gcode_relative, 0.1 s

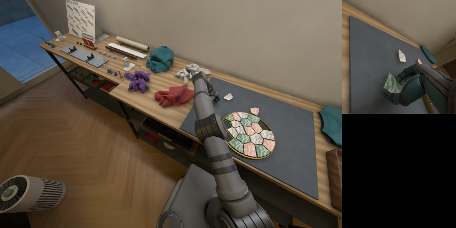R 575 248 29, 0 0 -100, 55 -83 0, 31, tips 13 18 104, 18 62 105, 4 61 104. Base. Camera 2 197 635, 49 29 -82, 51 -86 0

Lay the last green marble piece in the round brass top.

G91 G1 X-2.2 Y-2.7 Z7.9 A0.0 B0.0 C3.0 S15.6
M100 (thumb) -0.1 1.6 0.7
M100 (index) 0.0 -1.2 0.2
M100 (middle) 0.0 -1.0 0.4
